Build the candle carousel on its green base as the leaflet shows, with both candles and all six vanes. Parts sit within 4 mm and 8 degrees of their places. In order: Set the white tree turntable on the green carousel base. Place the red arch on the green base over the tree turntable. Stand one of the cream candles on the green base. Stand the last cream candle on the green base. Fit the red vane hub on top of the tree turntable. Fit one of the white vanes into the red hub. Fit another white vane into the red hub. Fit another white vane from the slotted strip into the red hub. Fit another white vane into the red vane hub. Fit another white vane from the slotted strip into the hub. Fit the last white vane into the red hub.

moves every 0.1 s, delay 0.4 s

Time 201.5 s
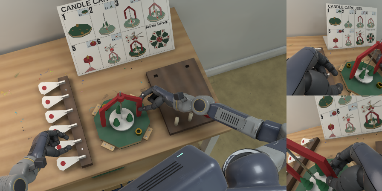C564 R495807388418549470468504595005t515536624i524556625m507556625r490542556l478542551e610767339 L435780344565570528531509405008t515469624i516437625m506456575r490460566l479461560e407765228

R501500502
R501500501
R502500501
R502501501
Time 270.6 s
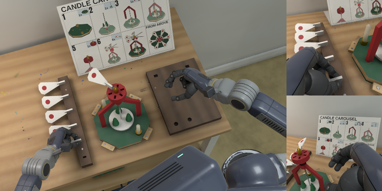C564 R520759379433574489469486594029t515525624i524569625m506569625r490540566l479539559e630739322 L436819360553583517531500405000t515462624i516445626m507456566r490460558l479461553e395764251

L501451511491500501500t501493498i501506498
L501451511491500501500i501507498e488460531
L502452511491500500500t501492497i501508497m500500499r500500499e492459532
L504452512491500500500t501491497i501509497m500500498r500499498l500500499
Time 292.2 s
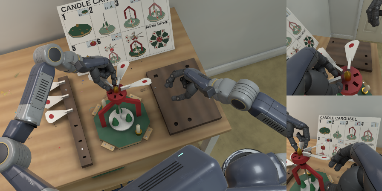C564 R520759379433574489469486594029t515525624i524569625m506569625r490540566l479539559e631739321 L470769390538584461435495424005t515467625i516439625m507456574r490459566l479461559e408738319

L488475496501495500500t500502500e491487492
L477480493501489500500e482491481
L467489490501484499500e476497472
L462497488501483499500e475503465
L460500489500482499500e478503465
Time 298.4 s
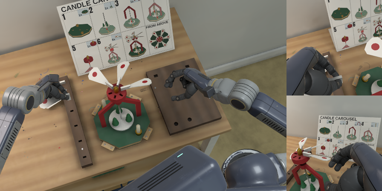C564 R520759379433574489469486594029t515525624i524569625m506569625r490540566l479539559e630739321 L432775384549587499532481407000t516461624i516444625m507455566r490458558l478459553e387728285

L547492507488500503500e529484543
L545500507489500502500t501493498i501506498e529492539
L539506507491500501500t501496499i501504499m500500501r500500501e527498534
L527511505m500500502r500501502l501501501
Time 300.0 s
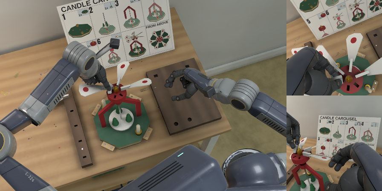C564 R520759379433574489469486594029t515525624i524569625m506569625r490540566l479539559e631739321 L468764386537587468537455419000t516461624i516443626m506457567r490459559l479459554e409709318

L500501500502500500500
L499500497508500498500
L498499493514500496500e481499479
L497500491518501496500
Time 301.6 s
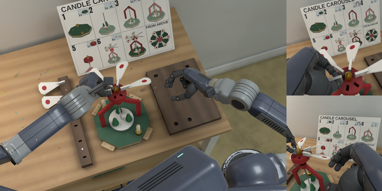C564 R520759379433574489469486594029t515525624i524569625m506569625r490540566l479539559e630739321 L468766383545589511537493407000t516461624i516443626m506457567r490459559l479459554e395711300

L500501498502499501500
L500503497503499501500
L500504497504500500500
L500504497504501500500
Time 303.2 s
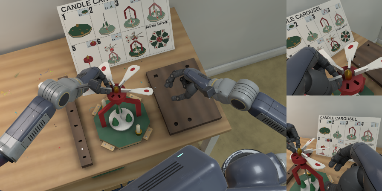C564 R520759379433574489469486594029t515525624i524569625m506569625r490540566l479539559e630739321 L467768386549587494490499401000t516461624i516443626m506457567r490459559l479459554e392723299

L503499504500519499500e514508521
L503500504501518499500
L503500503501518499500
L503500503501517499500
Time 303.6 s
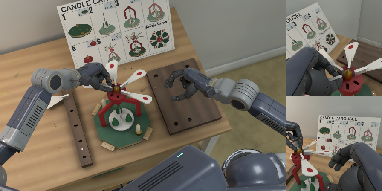C564 R520759379433574489469486594029t515525624i524569625m506569625r490540566l479539559e630739321 L468768388547586482463500407000t516461624i516443626m506457567r490459559l479459554e395733304

L502500501501511499500
Lt500498500m500500501r500500501l500500501
Lt500499500i500501500
Lt500501500i500499500m500500499r500500499l500500499
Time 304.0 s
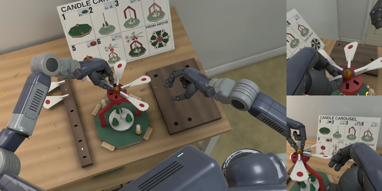C564 R520759379433574489469486594029t515525624i524569625m506569625r490540566l479539559e630739321 L469768390542586470439502421000t516461624i516443626m506457567r490459559l479459554e402737313

L500500499t500502500i500498500m500500499r500500499l500500499
Lt500503500i499497500
Lt500504500i499496500
hold
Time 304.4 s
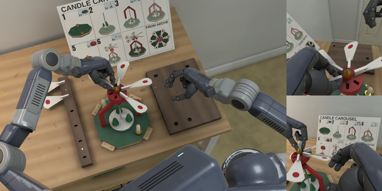C564 R520759379433574489469486594029t515525624i524569625m506569625r490540566l479539559e631739321 L469768390540586468434503425000t516462625i516443626m506457568r490459560l478459554e404738316

hold
hold
hold
Lt500501499
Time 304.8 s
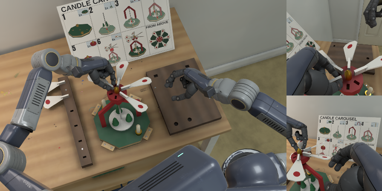C564 R520759379433574489469486594029t515525624i524569625m506569625r490540566l479539559e631739321 L469769390540586468434503425001t516464625i516440626m506456567r490459559l478460553e405737316

hold
hold
Lm500500501r500500501
Lt500500501m500500502r500500502l500500502
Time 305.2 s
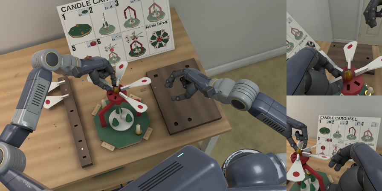C564 R520759379433574489469486594029t515525624i524569625m506569625r490540566l479539559e631739321 L469769390540586468434503425003t516466625i515439626m506456567r490459559l478460553e405737316

L500498498t499503501i500498500m500501503r500500503
L500489498m500501504r500500503
L498480499500499500500l500500502
L489477498500495500500m500500502r500500502e494484496
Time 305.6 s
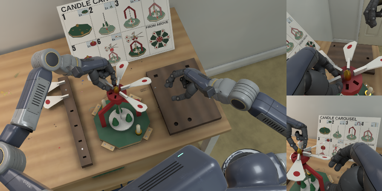C564 R520759379433574489469486594029t515525624i524569625m506569625r490540566l479539559e631739321 L469769390540586468434503425004t516467624i515439626m506456567r490459559l478460553e405738316

L479479497499491500500m500500502r500500502
L470487496499487499500l500500502
L464496495500484499500m500499502r500500502
L461501495500482499500r500501502l501501502
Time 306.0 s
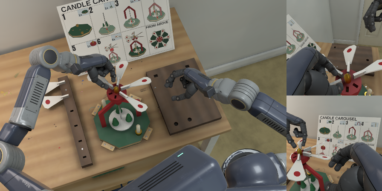C564 R520759379433574489469486594029t515525624i524569625m506569625r490540566l479539559e631739321 L469764390540586468434503425007t516469625i515437626m506458571r490459563l478460556e404736316

L462501496500482499500e484500473
L463501496499483499500l501501501e486496473
L463502496499483500500
L465506498500483500500
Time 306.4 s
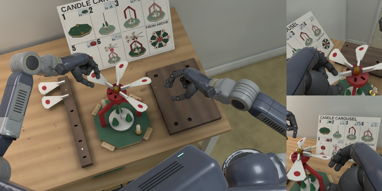C564 R520759379433574489469486594029t515525624i524569625m506569625r490540566l479539559e631739321 L455759389547585477453502412008t515470625i515437626m506457573r490459565l478460558e397732308

L467510500500483499500
L469520504499483499500
L474529507499483499500e497508488
L482537512500485500500
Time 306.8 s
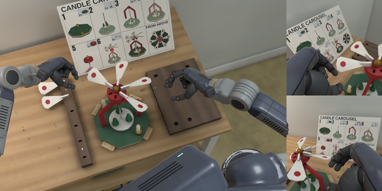C564 R520759379433574489469486594029t515525624i524569625m506569625r490540566l479539559e630739321 L441760389552584487474502403008t515470625i515437626m506457574r490460566l479461559e391732295

L488542514500487500500
L492545516500489500500
L493546516500489500500e506517509
L493546515500489500500e507515511
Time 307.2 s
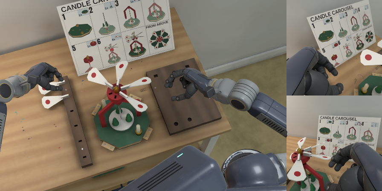C564 R520759379433574489469486594029t515525624i524569625m506569625r490540566l479539559e630739321 L427770392555583502503501400008t515470625i515437626m506457574r490460566l479461560e388735288

L493545515500490500500e509518512
L494545512500491500500e510521511
L496544508500493500500e511523510
L498537504e510520507
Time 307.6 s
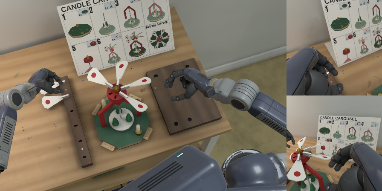C564 R520759379433574489469486594029t515525624i524569625m506569625r490540566l479539559e630739321 L423790400555583511520500402008t515470625i515437626m506457574r490460566l479461560e390743290

L500529501500498501500e509516505
L500516499500499501500e505509503
hold
hold
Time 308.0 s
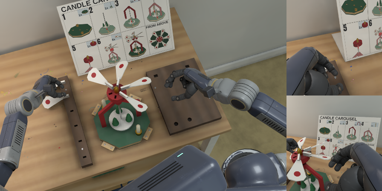C564 R520759379433574489469486594029t515525624i524569625m506569625r490540566l479539559e631739321 L421809405554583517531500405008t515470625i515437626m506457574r490460566l479461560e394752294

L500499499
hold
L501505500
L501511500
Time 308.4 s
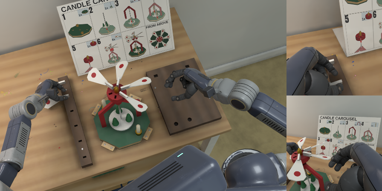C564 R520759379433574489469486594029t515525624i524569625m506569625r490540566l479539559e631739321 L421815405553583518532500405008t515470625i515437626m506457574r490460566l479461560e396757295

L501512499
L501510499
L500505499
hold
hold
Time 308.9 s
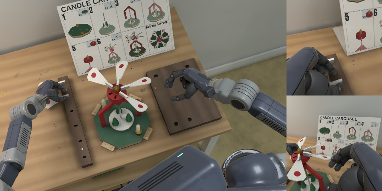C564 R520759379433574489469486594029t515525624i524569625m506569625r490540566l479539559e631739321 L421818406553583517532500405008t515470625i515437626m506457574r490460566l479461560e397758295

Lt499494500i500506500
hold
Li501507500
Lt500494500i501507500
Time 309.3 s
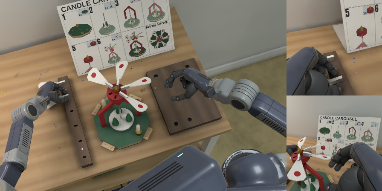C564 R520759379433574489469486594029t515525624i524569625m506569625r490540566l479539559e631739321 L421821406553583518532500405008t515470625i515437626m506457574r490460566l479461559e398760295

Lt500494500i501506500
Lt499494499i500503499
Lt500496498i501506498
Lt500492497i502510497m500500499r500500498l500500499
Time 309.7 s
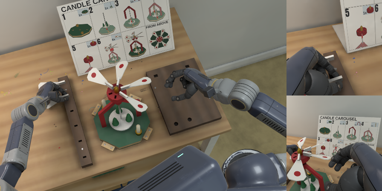C564 R520759379433574489469486594029t515525624i524569625m506569625r490540566l479539559e630739321 L421821405553583518532500405000t516465625i516443626m506457574r490460566l479461559e398760296

Lt500490496i502513496m500500497r500500497l500500497
Ll501500497
Lm500500497r500500497
L501493498i502511496m500500497r500500497l501499498
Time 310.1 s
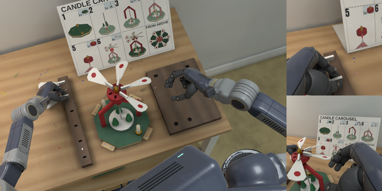C564 R520759379433574489469486594029t515525624i524569625m506569625r490540566l479539559e630739321 L421821405553583518532500405000t516462625i516445626m506457574r490460566l479461559e398760296

L501481499m500500497l500500498
L501467497500500500500t501491497m500500497r499500497l500500498e489478498
L503457493498500500500t500494498i501507498m500500497l500500498e486468497
L506452489495500501500i501506498m500499498r500499498l500499499e486460497
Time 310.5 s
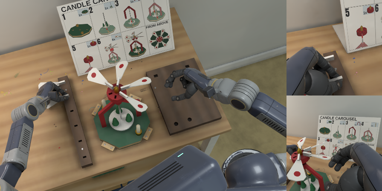C564 R520759379433574489469486594029t515525624i524569625m506569625r490540566l479539559e630739321 L421821406553583518532500405000t516462624i516446626m506457571r491460563l479461557e398760296

L510451485493500501500t501493498i501507498e488457498
L511452482492499501500t501492498i501508497r500498500e491457498
L512453480491499502500t501491498i501509497r499499499e494458497
Re499501502 L512452480491500502500t502490497i502510497m500500499l500499499e497459498
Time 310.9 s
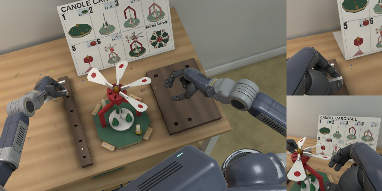C564 R520759379433574489469486594029t515525624i524569625m506569625r490540566l479539559e631739321 L421808404553583517532499405000t515463624i516446626m506456567r490460560l479460554e394751294

L513452481491500501500t502489497m500500498r500499498e501460501
L516453482490500501500i502511496r500499498l500499498e504462503
L522455483489500501500t501490497m500499498
L530460486488500501500r500499499e509480514
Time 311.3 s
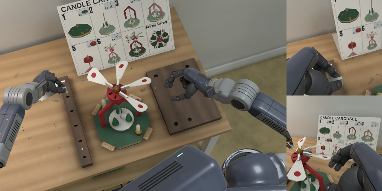C564 R520759379433574489469486594029t515525624i524569625m506569625r490540566l479539559e630739321 L426785396550587506534488407000t515462625i516446626m506456566r490458559l479460553e389732292

L538467489487500502500e512492524
L545477494487500502500e518491533
L550486498487500502500e524486538
L551495501488500502500e528488539
